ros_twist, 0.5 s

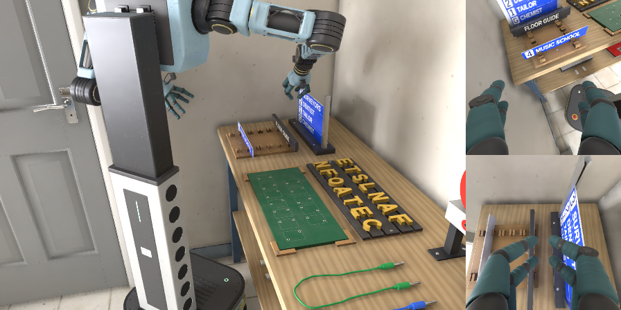R 503 -269 205, 44 37 -82, 65 -76 1, 15, tips 19 -16 131, 19 16 131, -19 17 131, -19 -16 131. L 310 144 158, 35 -63 -69, -93 -33 -17, 112, tips 19 66 131, 19 -66 131, -19 -66 131, -19 66 131. Base. Camera -860 -815 675, 76 47 -45, 51 -86 -5

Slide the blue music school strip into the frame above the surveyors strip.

right_twist: {linear: {x: -0.136, y: 0.157, z: -0.117}, angular: {x: 0.00, y: 0.01, z: 0.01}}
right_gripper: {position: 0.016}
right_thumb: {thumb_x: 0.000, thumb_y: 0.000, thumb_z: 0.000}
right_index: {index_x: 0.000, index_y: 0.000, index_z: 0.000}
right_middle: {middle_x: 0.000, middle_y: 0.000, middle_z: 0.000}
right_ring: {ring_x: 0.000, ring_y: 0.000, ring_z: 0.000}
left_twist: {linear: {x: 0.000, y: 0.000, z: 0.000}, angular: {x: 0.00, y: 0.00, z: 0.00}}
left_gripper: {position: 0.112}
left_thumb: {thumb_x: 0.000, thumb_y: 0.000, thumb_z: 0.000}
left_index: {index_x: 0.000, index_y: 0.000, index_z: 0.000}
left_middle: {middle_x: 0.000, middle_y: 0.000, middle_z: 0.000}
left_ring: {ring_x: 0.000, ring_y: 0.000, ring_z: 0.000}
cmd_vel: {linear: {x: 0.000, y: 0.000}, angular: {z: 0.000}}
